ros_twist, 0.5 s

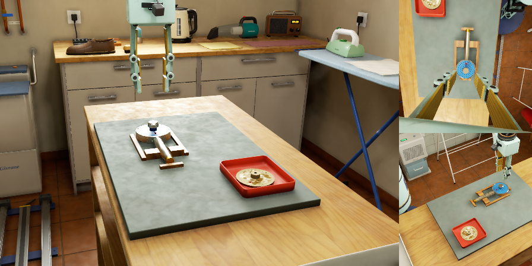R 619 -493 183, 0 -1 -100, 11 99 -1, 60. Camera -480 -229 483, 87 -32 -37, -34 -94 2

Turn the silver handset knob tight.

twist: {linear: {x: 0.000, y: 0.000, z: 0.015}, angular: {x: 0.00, y: 0.00, z: 0.00}}
gripper: {position: 0.060}
